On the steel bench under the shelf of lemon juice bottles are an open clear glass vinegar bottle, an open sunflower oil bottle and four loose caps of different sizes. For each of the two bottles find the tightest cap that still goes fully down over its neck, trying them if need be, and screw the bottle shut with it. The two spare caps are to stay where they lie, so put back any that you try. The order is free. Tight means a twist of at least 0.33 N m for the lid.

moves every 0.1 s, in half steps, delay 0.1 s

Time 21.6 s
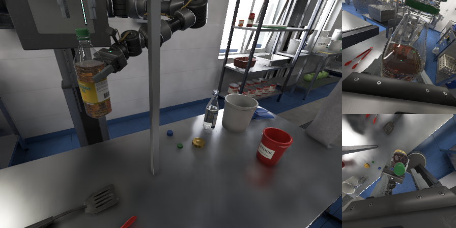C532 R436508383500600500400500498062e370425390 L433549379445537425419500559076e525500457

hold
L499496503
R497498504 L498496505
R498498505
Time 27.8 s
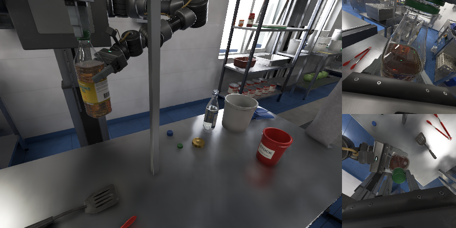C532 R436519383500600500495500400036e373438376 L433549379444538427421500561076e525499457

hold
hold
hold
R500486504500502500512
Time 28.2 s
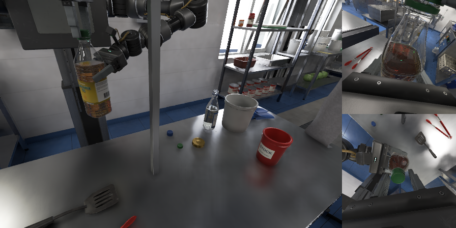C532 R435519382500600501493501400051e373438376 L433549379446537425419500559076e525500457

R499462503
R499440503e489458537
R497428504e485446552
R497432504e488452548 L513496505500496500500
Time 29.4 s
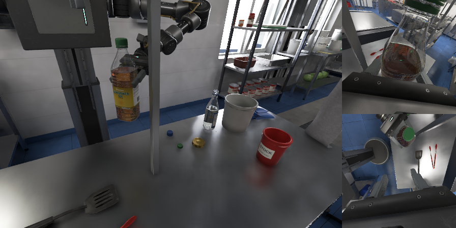C532 R436502383500600500566500425063e369424391 L464554381468537413406500534076e532502479

R497500499500386500500 L615526500500464500500
R498500501500388500500 L608526494500464500500
R498498501500388500500e493484528 L601528489500464500500
R498498501500386500500 L594530483500462500500
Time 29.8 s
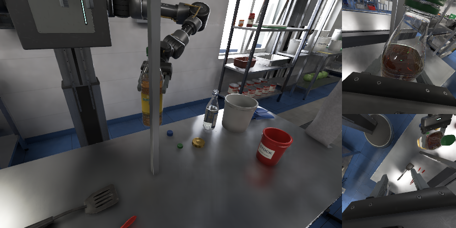C532 R436501383499600500600501494063e368421396 L488560381491538408400500510076e532505488

R498498501501386497500e495494509 L586534480500462500500
R496500502502386499500e496502495 L579536475500464500500
R496500500500388500500e498504492 L574538469500464500500
R497500499500388500500 L567538463500464500500
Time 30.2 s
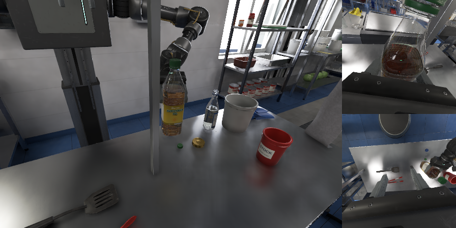C532 R436501383500600500573500568063e368419398 L506567377515538409401500484076e532510485

R498498501500386500500e499498503 L563540461500464500500e485528436
R496498502500386500500e499500498 L560544460500462500500e479532430
R496498502500386500500e499502494 L558546459500462500500e475536430
R497500499500386500500e498500496 L555546458500464500500e472540433
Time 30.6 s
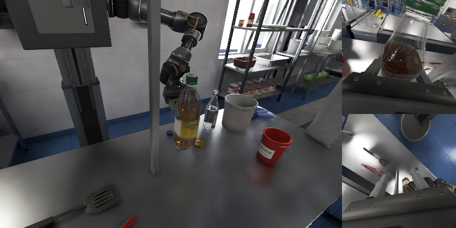C532 R436501383500600500503500600063e368419399 L521577368538538415409500459076e528516473

R498500501500386500500e498500501 L553546459500464500500e467544436
R496498502500388500500e499498503 L548546466500468500500e466544443
R497498504500388500500e499498503 L538542473500472500500
R497498504500386500500e498500501 L526538481500480500500
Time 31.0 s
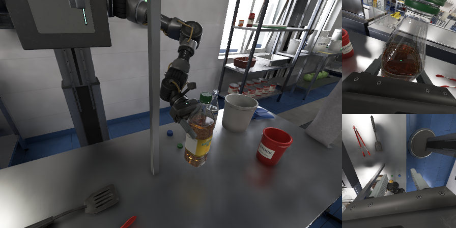C532 R436502383500600500431500572063e368419399 L532588360558537427422500438076e522525461

R496498502500386500500e499502498 L512532488500488500500
R496498502500410500500 L502528495
R496498502500454500500 L496524497
L496516502
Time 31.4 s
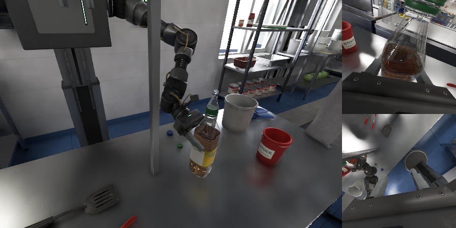C532 R436501383500600500400500505063e368419399 L537596357565537434428500430076e517532455

L495504503
L498498501500500500529
L497498499
hold
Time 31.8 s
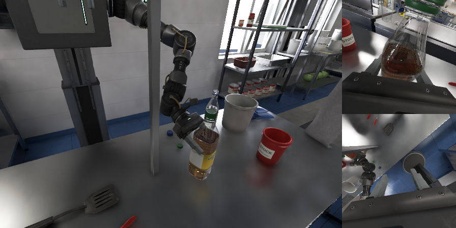C532 R436501383500600500400500499063e368419399 L537599357565538434428500430076e516533454

hold
hold
hold
hold
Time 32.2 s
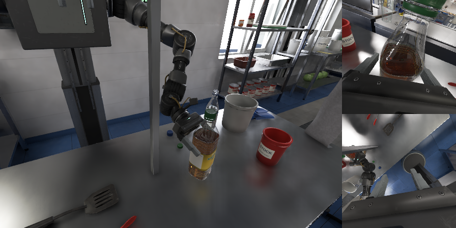C532 R435501383500600500400500499063e368419399 L536598357565538433428500430105e515533454

hold
hold
L484496517
L467492534
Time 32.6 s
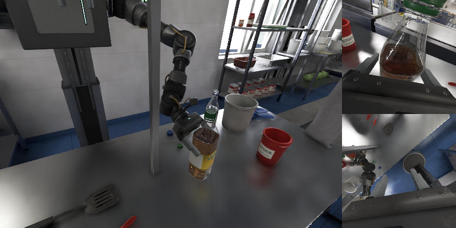C532 R435501383500600500400500499063e368419399 L536599357565538433428500430105e515533454

L457488545
L453490550501500502495
L451498559504500505500
L449508569511502508486
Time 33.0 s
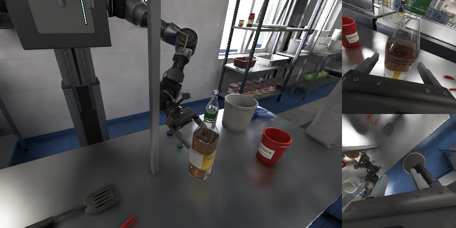C532 R436501383500600500400500499063e368419399 L529597365564538434428500430105e518531458

R500500500 L451524582517502516500
L450538593522502523490
L450546602527504527500
L449552607530506530489
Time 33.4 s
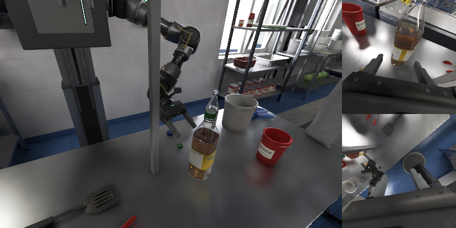C532 R435501383500600500400500499063e368419399 L519601381559551438427500431081e523531468

L451554610533506531500
L451554610532506529491e496522571
L457548603531504527500e499510543
L462544592529504524497e500504522
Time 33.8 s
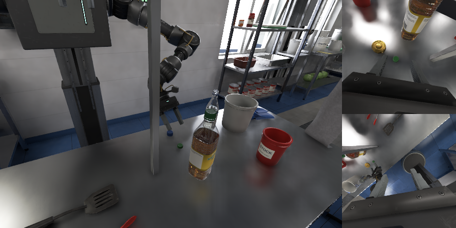C532 R436501383500600500400500499063e368419399 L509611403544574449425500434060e524536487

L471534569522502518500
L482524544515500513500
L490514525
L496506511504500503500
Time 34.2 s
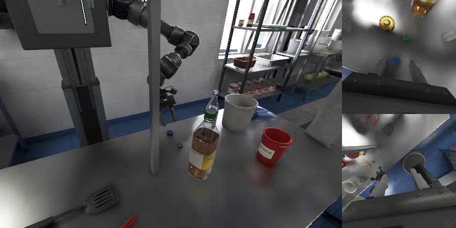C532 R436501383500600500400500499063e368419399 L503618417533585460423500436057e524536491

hold
hold
hold
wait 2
L499500498
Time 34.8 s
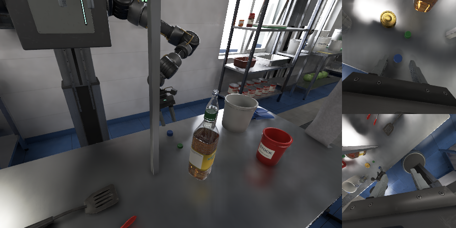C532 R436501383500600500400500499063e368419399 L503619419532586461423500436057e524537491

hold
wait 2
L503520496500500500497
L505540493500500500493
L507550492
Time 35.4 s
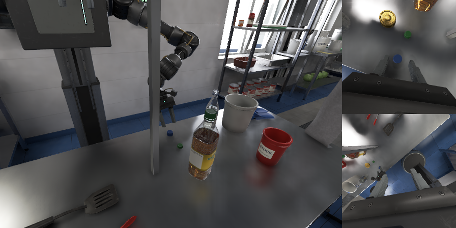C532 R435501383500600500400500499063e368419399 L503621418532587461423500436050e524537491

L509548491500500500495
L508538489
L505528491
L503514496
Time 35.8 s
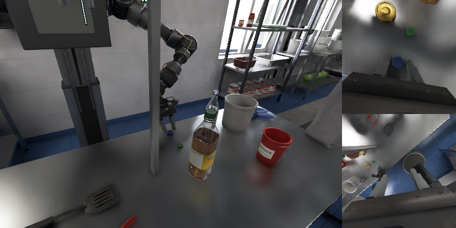C532 R436501383500600500400500499063e368419399 L505630416532587462423500436045e522541490

L502504499500500500460
L502498499500500500460
L500500500500500500469
hold
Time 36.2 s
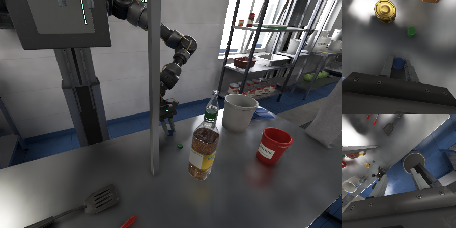C532 R436501383500600500400500499063e368419399 L505631416532587462423500436031e521542490

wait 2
L500474500
L503450501
L512430507
L523426515500498500500
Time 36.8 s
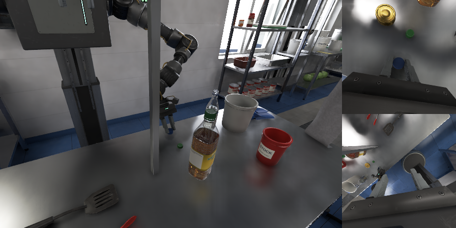C532 R436501383500600500400500499063e368419399 L505627416532587461423500436031e522540491

L543420528500496500500
L559420538502494499500
L572418547502492499500
L578416551500492500500
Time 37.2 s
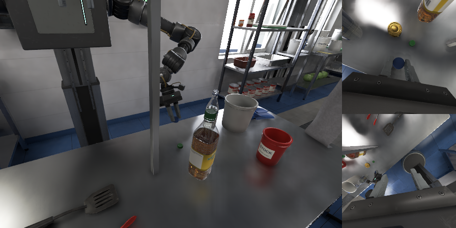C532 R435501383500600500400500499063e368419399 L513611421533586462425500434031e527530497

L581416552500492500500
L581416552500492500500
L581418552501492502500
L581418552501492502500
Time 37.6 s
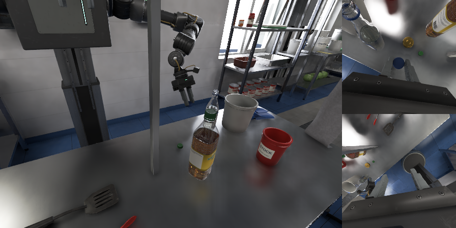C532 R436501383500600500400500499063e368419399 L529594431535586464429500430031e530515510

L575422548500492500500
L567430543502492499500
L551446533
L533464522500496500500
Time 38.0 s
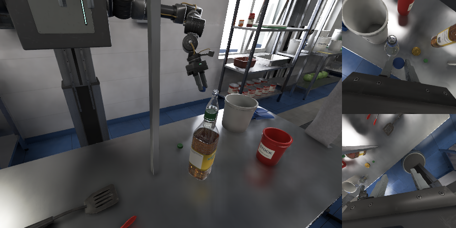C532 R436501383500600500400500499063e368419399 L545578440537587466433500426031e529504523

L516484510
L506494504
hold
hold
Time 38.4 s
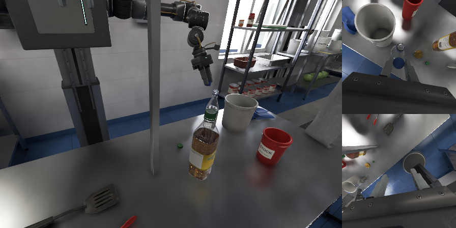C532 R436501383500600500400500499063e368419399 L549573443537587467434500425031e528501526

hold
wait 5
L512502488
L526504476
L536504469
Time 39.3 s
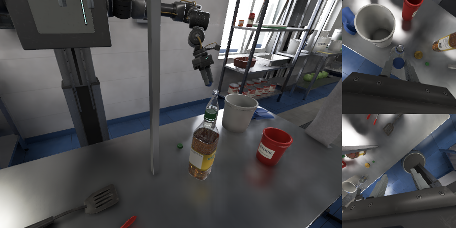C532 R435501383500600500400500499063e368419399 L551574442537587467434499425031e528502525

L538504468
L532504474e507504474
L524502480
L513502489
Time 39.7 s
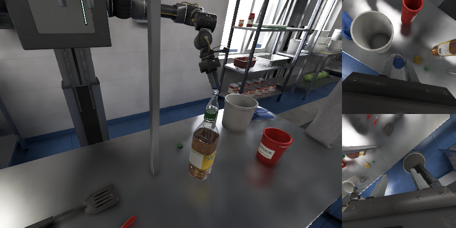C532 R436501383500600500400500499063e368419399 L558575436537587467434500425031e530504520

L505506496
L499508498
L500508500
L500508500
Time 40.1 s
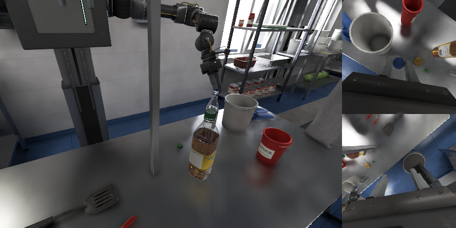C532 R436501383500600500400500499063e368419399 L559576435537587467434500425031e530504518

L500506500
L498506501
L498508501
hold
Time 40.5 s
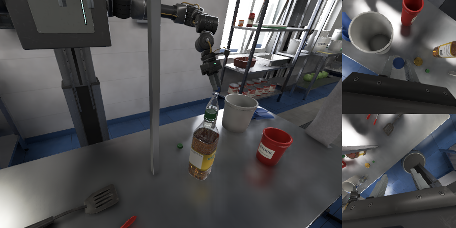C532 R435501383500600500400500499063e368419399 L559577435537586467434500425031e530505518

hold
hold
L500502500
L498498501
